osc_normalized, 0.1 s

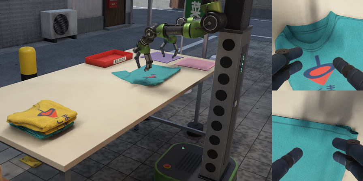R 341 -183 95, 0 5 -100, -96 -27 -1, 44, tips 0 -31 146, 12 30 146, -12 30 147. L 340 178 95, 0 -5 -100, 96 -26 1, 45, tips 0 32 145, 12 -30 147, -12 -30 147. Base. Camera -496 1719 603, 46 -81 -35, -86 -51 4

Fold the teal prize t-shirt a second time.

[0.080, -0.001, 0.000, 0.000, 0.000, 0.000, 0.29, 0.000, 0.000, 0.000, 0.000, 0.000, 0.000, 0.000, 0.000, 0.000, 0.088, 0.002, 0.000, 0.000, 0.000, 0.000, 0.28, 0.000, 0.000, 0.000, 0.000, 0.000, 0.000, 0.000, 0.000, 0.000, 0.000, 0.000, 0.000]
